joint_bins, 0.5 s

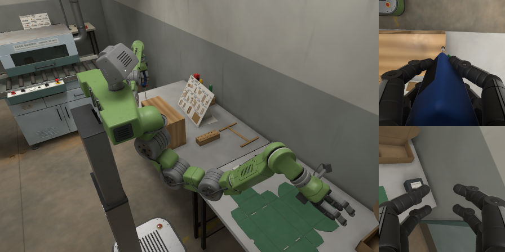R joints 60 36 48 60 34 -108 76, 425 -789 538, 40 -71 -57, -35 -70 63, 35, tips 19 -25 146, 18 26 147, -18 25 147, -18 -25 146. L joints 59 62 39 14 66 -153 -84, 400 705 402, 2 -1 -100, 0 100 -1, 19, tips 23 16 144, 18 -19 145, -18 -13 144, -18 16 144. Torso joints 748. Base. Camera -179 -952 1211, 40 70 -59, 85 -52 -4

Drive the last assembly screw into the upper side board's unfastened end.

128 128 128 128 128 128 128 71 128 128 128 128 128 128 128 128 128 128 128 128 128 127 128 129 127 129 127 9 128 128 128 128 128 128 128 128 128 128 128 128 128 128 128 128
